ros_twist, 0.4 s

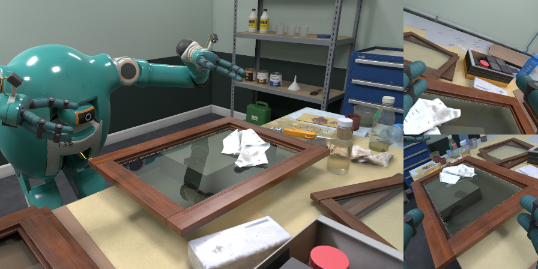R 460 -151 1053, 46 83 -31, 82 -53 -21, 110, tips 0 -64 147, 12 63 147, -12 63 147. L 553 288 1117, 96 -22 -15, -16 -93 33, 103, tips 0 62 146, 12 -58 147, -12 -58 147. Camera 1195 -447 1304, -66 65 -37, 70 71 0

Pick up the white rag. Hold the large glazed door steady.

right_twist: {linear: {x: 0.085, y: 0.049, z: -0.078}, angular: {x: -0.26, y: 0.42, z: -0.49}}
right_gripper: {position: 0.097}
right_thumb: {thumb_x: 0.000, thumb_y: 0.002, thumb_z: -0.003}
right_index: {index_x: 0.000, index_y: -0.002, index_z: -0.002}
right_middle: {middle_x: 0.000, middle_y: -0.002, middle_z: -0.002}
left_twist: {linear: {x: 0.064, y: -0.006, z: -0.117}, angular: {x: -0.09, y: 0.61, z: 0.23}}
left_gripper: {position: 0.099}
left_thumb: {thumb_x: 0.000, thumb_y: -0.006, thumb_z: 0.000}
left_index: {index_x: 0.000, index_y: -0.001, index_z: 0.000}
left_middle: {middle_x: 0.000, middle_y: -0.001, middle_z: 0.000}
